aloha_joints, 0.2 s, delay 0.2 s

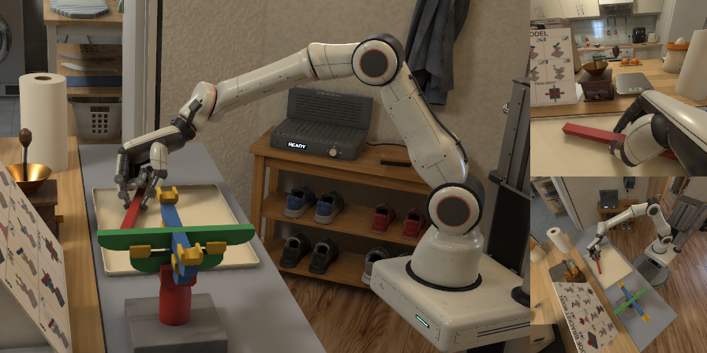R joints 43 30 88 46 53 -54, 691 -311 31, 28 54 -80, 89 -46 -1, 3, tips 21 49 176, 23 84 178, 9 61 96, -14 57 86, -30 57 77. Torso joints 405. Base. Camera 1127 1222 709, -41 -84 -35, -91 41 7
[0.746, 0.515, 1.536, 0.801, 0.932, -0.944, 0.02, 0.021, 0.049, 0.176, 0.023, 0.084, 0.178, 0.009, 0.061, 0.096, -0.014, 0.057, 0.086, -0.030, 0.057, 0.077, 0.405, 0.000, 0.000, 0.000]

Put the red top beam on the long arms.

[0.746, 0.481, 1.499, 0.731, 0.976, -0.874, 0.00, 0.024, 0.070, 0.169, 0.026, 0.063, 0.170, 0.009, 0.062, 0.091, -0.014, 0.059, 0.081, -0.030, 0.058, 0.073, 0.405, 0.000, 0.000, 0.000]
